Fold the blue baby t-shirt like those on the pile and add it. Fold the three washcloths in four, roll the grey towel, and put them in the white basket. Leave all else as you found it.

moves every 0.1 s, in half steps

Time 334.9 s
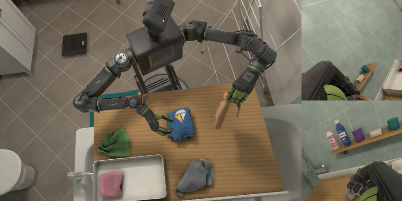C567 R491793332590542494499488401032t515524624i521570625m504570625r487571622l472572609e372785363 L557739345464582457552557564000t516459624i522449626m503453626r487453622l473451609e592764433

R576498523510512485500 L572504505498494499500e506500510
R574500522510512485500 L572504505499492497500
R573500521510512485500 L571504507501492498500
R568500521509510487500 L565502506500494500500
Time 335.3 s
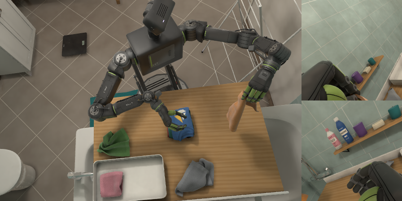C567 R508792336594533489489497401032t515524624i521570625m504570625r487571622l472572609e393792351 L574740345467583455549556566000t516459624i522449626m503453626r487453622l473451609e593764435

R543500514505506491500 L539502503500496500500
hold
L495496502
hold
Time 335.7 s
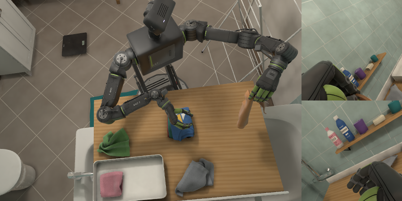C567 R514793338595529487486500401032t515524624i521570625m504570625r487571622l472572609e401795349 L580741346467583454548556567000t516459624i522449626m503453626r487453622l473451609e593764435

hold
R499498502
L497500501
hold
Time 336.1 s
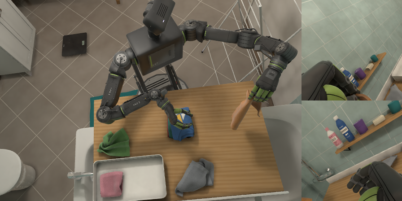C567 R514793338595529487486500401032t515524624i521570625m504570625r487571622l472572609e401795349 L579741345467583454548556567000t516459624i522449626m503453626r487453622l473451609e593764435

hold
hold
L497496501
hold
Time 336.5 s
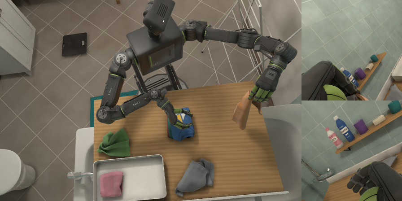C567 R514792338595529487487500401032t515524624i521570625m504570625r487571622l472572609e401795349 L579741345467583454548556567000t516459624i522449626m503453626r487453622l473451609e593764435

hold
hold
L496498503
hold
